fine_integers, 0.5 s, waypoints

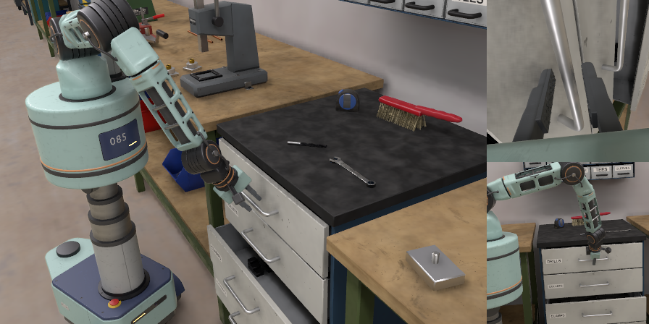R 624 64 52, 25 55 -80, -33 -73 -60, 28. Camera 1361 -829 773, -58 68 -45, 78 63 -6
62416,6439,5174,-24480,5302,-1768,2813

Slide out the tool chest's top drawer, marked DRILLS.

62528,6458,4970,-24474,5326,-1793,2813
